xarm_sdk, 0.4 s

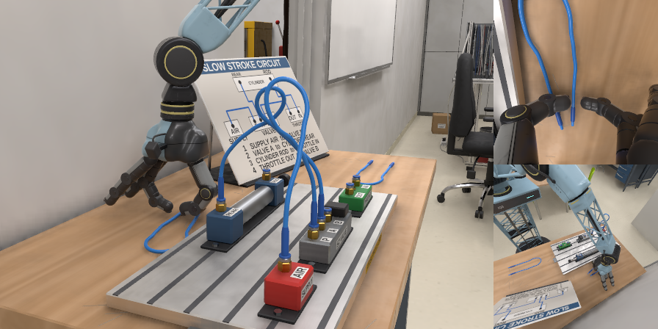R 858 217 8, 5 -1 -100, 97 -22 5, 15, tips 0 -20 158, 30 124 157, 0 18 160, -30 122 159. Base. Camera 604 1073 319, 14 -96 -24, -99 -14 0
arm.set_servo_cartesian([857.8, 217.2, 7.9, 177.1, -0.1, 77.0])
arm.set_gripper_position(84)
arm.move_thumb(0.0, -20.3, 157.8)
arm.move_index(30.3, 124.5, 156.9)
arm.move_middle(0.0, 18.2, 160.2)
arm.move_ring(-30.3, 122.1, 159.3)
base.move(0.0, 0.0, 0.0)

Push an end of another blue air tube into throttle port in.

arm.set_servo_cartesian([855.6, 207.7, 11.1, 177.1, 0.0, 76.7])
arm.set_gripper_position(86)
arm.move_thumb(0.0, -20.2, 157.6)
arm.move_index(30.3, 124.3, 156.8)
arm.move_middle(0.0, 18.5, 160.4)
arm.move_ring(-30.3, 126.4, 155.1)
